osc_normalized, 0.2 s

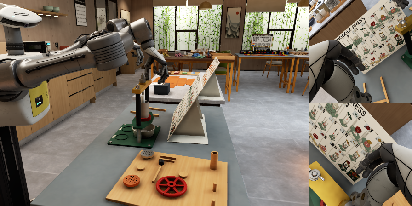R 637 6 290, -26 2 -96, 96 -7 -26, 41, tips 15 26 133, 26 83 135, 6 83 135, -11 43 71. L 554 303 332, 0 0 -100, -94 34 0, 49, tips 13 -18 134, 25 -83 136, 7 -84 135, -11 -43 71. Base. Camera 509 -1041 492, 12 95 -29, 99 -13 -1

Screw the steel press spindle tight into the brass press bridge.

[-0.016, -0.108, -0.001, 0.000, 0.000, 0.000, 0.12, -0.006, -0.036, 0.006, 0.000, 0.000, 0.000, 0.000, 0.000, 0.000, 0.000, 0.000, 0.000, -0.002, -0.001, 0.001, 0.000, 0.000, 0.000, 0.07, 0.000, 0.000, 0.000, 0.000, 0.000, 0.000, 0.000, 0.000, 0.000, 0.000, 0.000, 0.000, 0.000, -0.002, -0.001]
